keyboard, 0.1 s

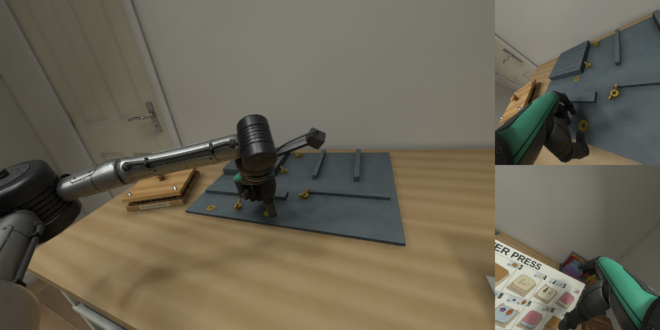R 458 -7 -60, 26 90 34, 55 -43 72, 96, tips 15 -12 123, 21 106 124, 4 106 125, -13 107 122, -28 104 102. L -16 305 415, 0 100 1, 21 0 -98, 19, tips 17 -23 107, 17 -71 107, 6 -43 74, -10 -40 66, -22 -39 59. Base. Head 39 11. Camera 331, -8 42 90, 98 20 0

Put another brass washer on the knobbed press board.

L> a1 f5 s1
